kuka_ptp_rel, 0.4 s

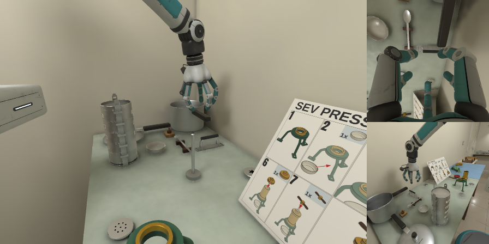R joints -38 46 77 0 47 68, 599 428 198, 14 11 -98, 87 -49 7, 78, tips 0 -47 147, 44 -15 147, 28 38 146, -28 38 147, -45 -14 146. Torso joints 774. Base. Camera 505 -295 373, 3 94 -33, 100 -4 -2

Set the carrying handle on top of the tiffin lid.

PTP_REL {A1 1.33, A2 15.63, A3 -23.76, A4 0.08, A5 16.79, A6 2.51}
GRIP(78.4)
